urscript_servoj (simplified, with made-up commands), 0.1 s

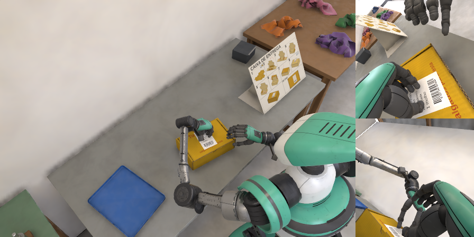R joints 17 43 -44 127 57 2 -21, 417 45 161, 52 73 -44, 25 36 90, 56, tips 15 12 125, 21 82 126, 4 82 125, -13 83 122, -28 85 109. L joints 63 37 -47 85 90 -81 -52, 538 118 103, 1 -2 -100, -6 100 -2, 24, tips 14 -26 125, 21 -65 126, 4 -66 126, -12 -66 122, -27 -68 109. Torso joints 231. Base. Camera -203 605 1378, 56 -26 -78, -50 -86 -7
right: servoj([0.2918, 0.7551, -0.7703, 2.2238, 0.9992, 0.0408, -0.3655])
right: rq_move(107)
right: set_thumb([0.015, 0.012, 0.125])
right: set_index([0.021, 0.082, 0.126])
right: set_middle([0.004, 0.082, 0.125])
right: set_ring([-0.013, 0.083, 0.122])
right: set_little([-0.028, 0.085, 0.109])
left: servoj([1.0958, 0.6524, -0.8188, 1.4834, 1.5731, -1.4132, -0.9130])
left: rq_move(190)
left: set_thumb([0.014, -0.026, 0.125])
left: set_index([0.021, -0.065, 0.126])
left: set_middle([0.004, -0.066, 0.126])
left: set_ring([-0.012, -0.066, 0.122])
left: set_little([-0.027, -0.068, 0.109])
set_torso([0.231])
set_base([0.000, 0.000, 0.0000])

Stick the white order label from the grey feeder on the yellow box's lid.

right: servoj([0.2979, 0.7585, -0.7755, 2.2207, 1.0008, 0.0461, -0.3623])
right: rq_move(102)
right: set_thumb([0.015, 0.010, 0.125])
right: set_index([0.021, 0.083, 0.126])
right: set_middle([0.004, 0.083, 0.125])
right: set_ring([-0.013, 0.084, 0.122])
left: servoj([1.0794, 0.6541, -0.8213, 1.4859, 1.5691, -1.4011, -0.9199])
left: rq_move(195)
left: set_thumb([0.015, -0.028, 0.124])
left: set_ring([-0.012, -0.067, 0.122])
